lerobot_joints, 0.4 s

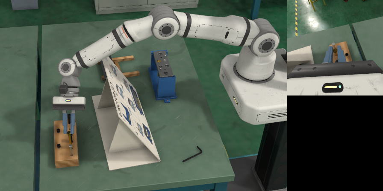R joints -1 68 51 51 61 76, 817 161 972, 14 68 -72, 98 -20 0, 13. Torso joints 601. Base. Camera 807 1393 2195, -16 -74 -66, -98 20 1
{"j1.pos": -0.7, "j2.pos": 68.3, "j3.pos": 51.4, "j4.pos": 50.7, "j5.pos": 61.0, "j6.pos": 76.4, "grip.pos": 12, "t1.pos": 601.3, "forward.pos": 0.0, "left.pos": 0.0, "turn_left.pos": 0.0}

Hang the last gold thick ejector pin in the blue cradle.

{"j1.pos": -0.1, "j2.pos": 58.6, "j3.pos": 55.1, "j4.pos": 48.3, "j5.pos": 65.0, "j6.pos": 81.4, "grip.pos": 0, "t1.pos": 601.4, "forward.pos": -0.1, "left.pos": 0.0, "turn_left.pos": 0.0}
